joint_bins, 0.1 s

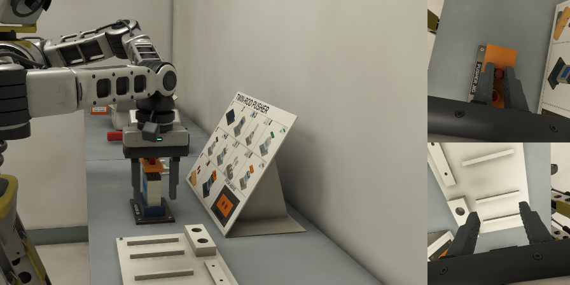R joints 112 86 -110 126 -87 91 -50, 322 -349 142, 0 0 -100, -100 1 0, 54. L joints 106 -20 -111 72 -69 103 -5, 355 -58 144, 0 53 -85, 100 0 0, 14. Torso joints 433. Base. Camera 193 -1206 436, 26 94 -22, 97 -26 3

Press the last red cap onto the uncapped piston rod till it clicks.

128 128 128 128 128 128 128 126 128 128 128 127 128 128 128 61 128 128 128 128
